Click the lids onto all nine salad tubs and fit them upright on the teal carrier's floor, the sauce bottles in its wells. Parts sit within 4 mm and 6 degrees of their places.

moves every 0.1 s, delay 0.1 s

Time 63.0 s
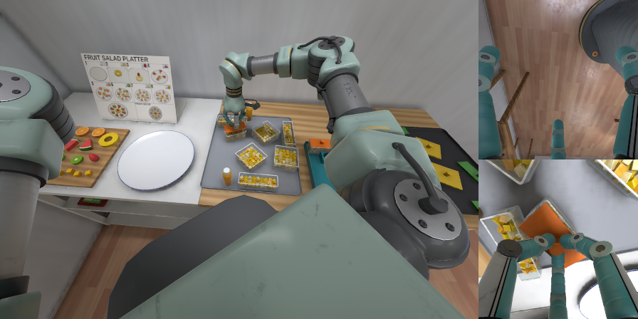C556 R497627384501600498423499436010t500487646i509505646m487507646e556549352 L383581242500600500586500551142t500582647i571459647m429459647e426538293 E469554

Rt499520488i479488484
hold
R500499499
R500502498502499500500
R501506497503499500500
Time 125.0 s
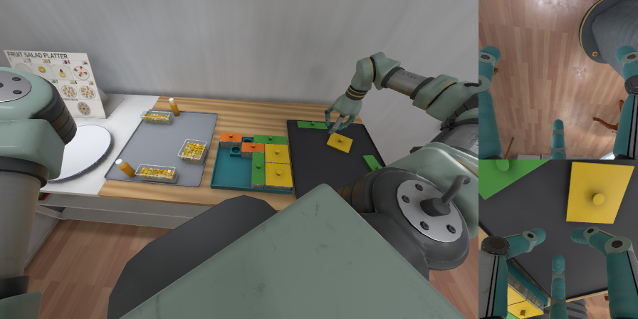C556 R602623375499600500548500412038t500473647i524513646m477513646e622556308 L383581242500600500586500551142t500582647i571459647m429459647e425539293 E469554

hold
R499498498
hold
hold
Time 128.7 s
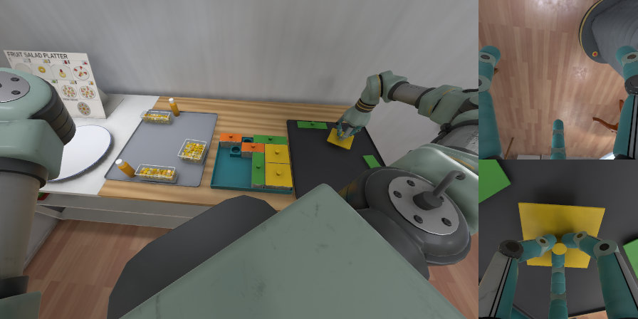C556 R617635375500600500549500413010t500489646i512507645m488507646e623556307 L382581242500600500586500551142t500582647i571459647m429459647e425539293 E469554

R435484492500496500500
R434484492500496500500
R434484491499496500500
R434484491499496500500
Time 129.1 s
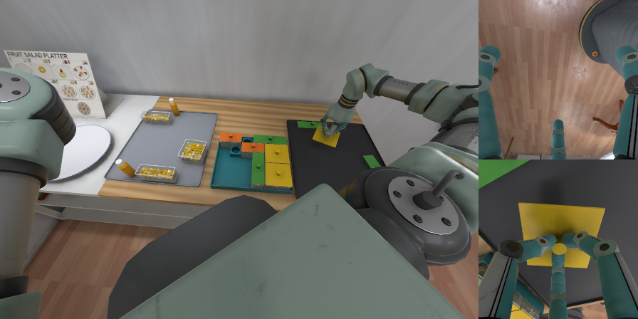C556 R593628373500600500553500415010t500489646i512507645m488507646e621555310 L382581242500600500586500551142t500582647i571459647m429459647e425539293 E469554

R433484491500495501500
R434484492500495501500
R434485492500496501500e475493531 Le503501501
R434486492500496500500
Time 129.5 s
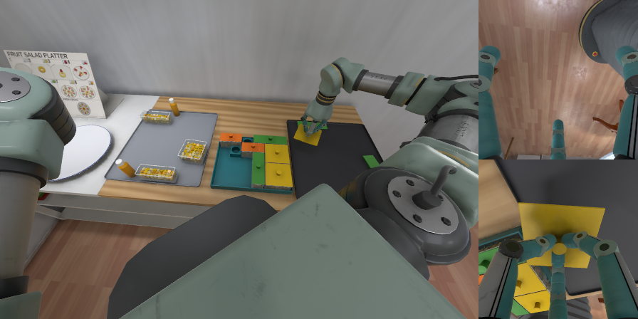C556 R570623370500600500558500419010t500489646i512507645m488507646e615554319 L383581242500600500586500551142t500582647i571459647m429459647e425539293 E469554

R433488491500496500500
R433493491500495500500
R432497491499495501500
R432498491500495501500
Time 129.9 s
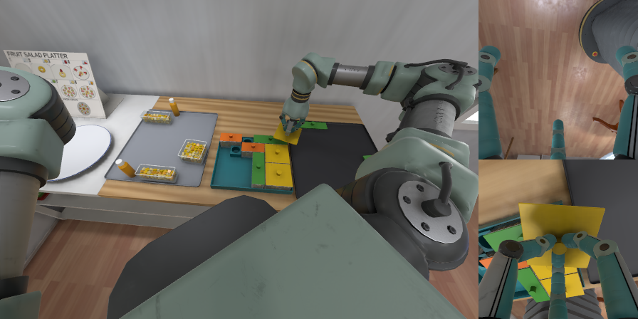C556 R547620368500600500562500422010t500489646i512507645m488507646e603551331 L383581242500600500586500551142t500582647i571459647m429459647e426538293 E469554

R432498491500496501500
R433498491500496500500
R433498491500496500500
R433498491500496500500
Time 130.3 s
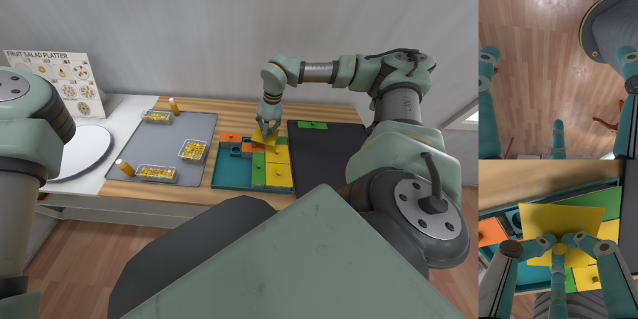C556 R526620366500600500566500425010t500489646i512507645m488507646e591551340 L383581242500600500586500551142t500582647i571459647m429459647e426538293 E469554

R432498491500495501500
R432498491500495501500e437499520
R432499491500495501500e437498516
R433498491500496501500e435498512
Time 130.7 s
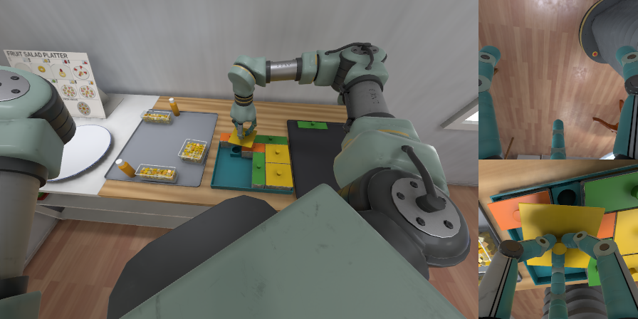C556 R502620364500600499570500428010t500489646i512507645m488507646e570551349 L383581242500600500586500551142t500582647i571459647m429459647e426538293 E469554

R433498491500496501500e435501508
R433499491500496500500e434503504
R433501491501496500500e432504500
R434504491501495500500e431508496
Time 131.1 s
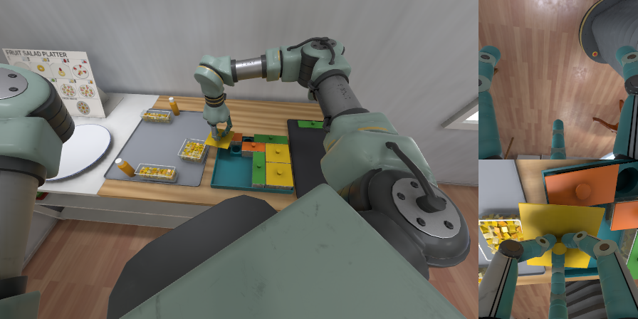C556 R476620362500600499574499433010t500489646i512507645m488507646e542550353 L383580242500600500586500551142t500582647i571459647m429459647e426537293 E469554

R440508492501496501500e438511493
R448509493500496501500
R464512495
R478512496
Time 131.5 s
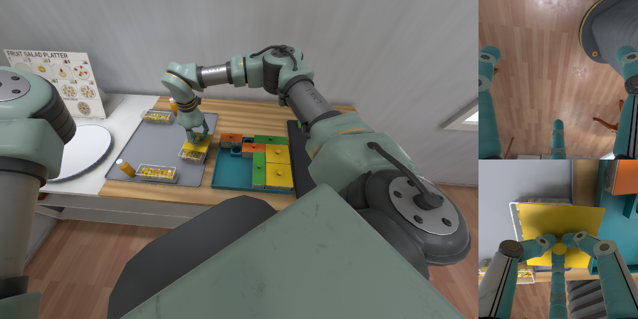C556 R455624360500600499577499436010t500489646i512507645m488507646e523554350 L383581242500600500586500551142t500582647i571459647m429459647e427538293 E469554

R491509498
hold
hold
hold
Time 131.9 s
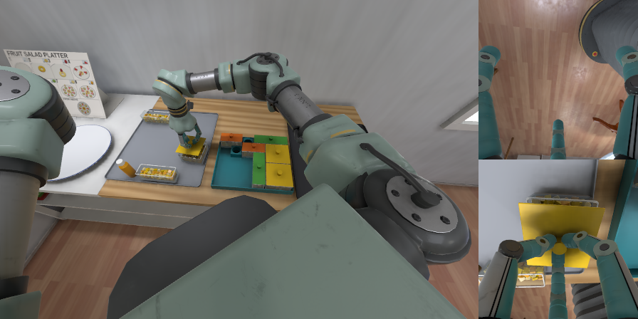C556 R451627359500600499577500437010t500489646i512507645m488507646e521556350 L383581242500600500586500551142t500582647i571459647m429459647e427538293 E469554

hold
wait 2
R502498499
hold
hold
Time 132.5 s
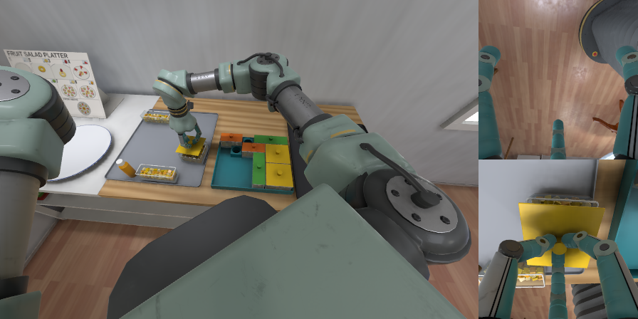C556 R452627359499600499577500437010t500489646i512507645m488507646e521556350 L383581242500600500586500551142t500582647i571459647m429459647e426538293 E469554

hold
R501503499501499500500
R501508499502499501500
R502513499
R502514499
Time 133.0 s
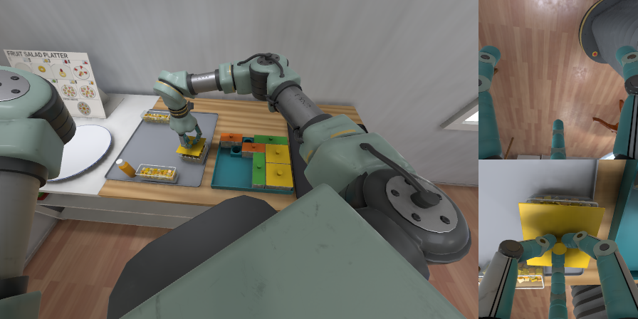C556 R452628359499600500578501437010t500489646i512507645m488507646e521557350 L383581242500600500586500551142t500582647i571459647m429459647e426538293 E469554

R502513499
R501512499
R500511499
R501513499
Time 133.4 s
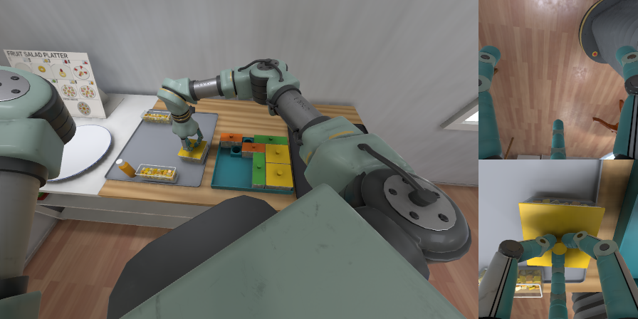C556 R452632359498600501578502437010t500489646i512507645m488507645e521559350 L383581242500600500586500551142t500582647i571459647m429459647e426538293 E469554

R501514499
R501513499 L499500501
R501507499
R501501499
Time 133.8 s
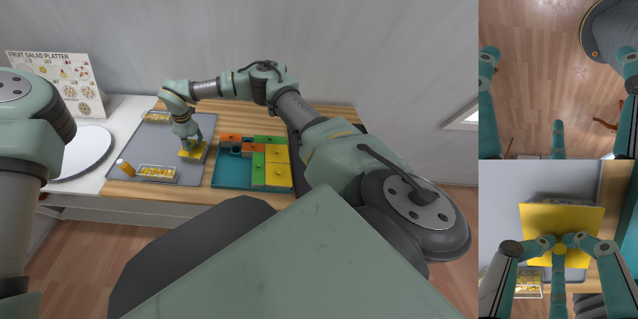C555 R451633360498600501578502437010t500489645i512507645m488507645e520560351 L383581242500600500586500551142t500582647i571459647m429459647e426539294 E469554

R501495499
R501491499
R501487499
R501484498
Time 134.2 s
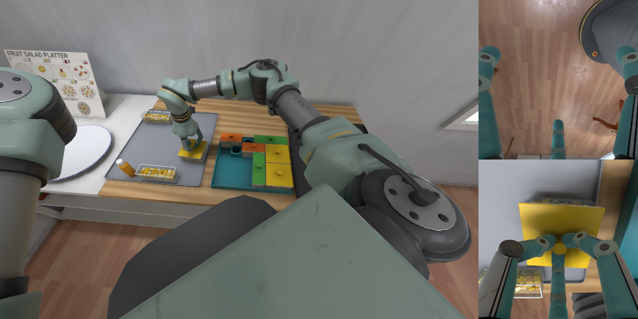C556 R452632359499600501578501438010t500489646i512507645m488507645e521559350 L383582242500600500586500551142t500582647i571459647m429459647e427539293 E469554

hold
R501493498
R500496499
hold
